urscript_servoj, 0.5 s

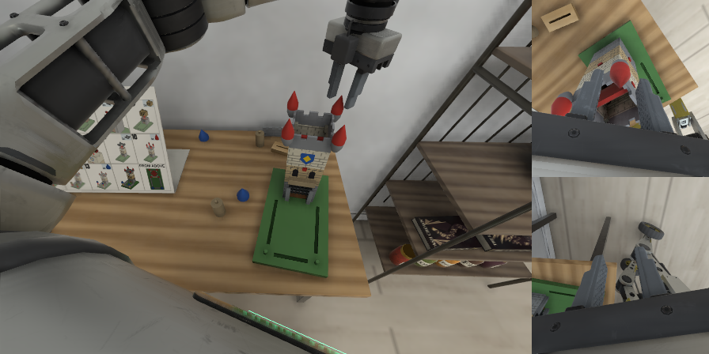R joints 52 86 -43 132 -86 99 100, 300 -330 240, 0 0 -100, -81 -59 0, 33. L joints 101 6 -90 60 99 -96 19, 524 10 299, 0 0 -100, -58 -81 0, 38. Torso joints 461. Base. Head 20 53. Camera 110 25 526, 57 21 -79, 34 -94 0
servoj([0.9055, 1.5015, -0.7473, 2.3061, -1.4950, 1.7196, 1.7378]) # right
rq_move(178) # right
servoj([1.7664, 0.1024, -1.5761, 1.0476, 1.7346, -1.6762, 0.3322]) # left
rq_move(167) # left
set_torso([0.461])
set_base([0.000, 0.000, 0.0000])
set_head([0.3495, 0.9185])

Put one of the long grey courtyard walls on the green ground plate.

servoj([0.9071, 1.4991, -0.7464, 2.3045, -1.4943, 1.7228, 1.7382]) # right
servoj([1.9225, 0.1750, -1.5060, 1.2428, 1.8666, -1.7924, 0.4910]) # left
set_base([0.000, 0.000, -0.0001])
set_head([0.3465, 0.9186])
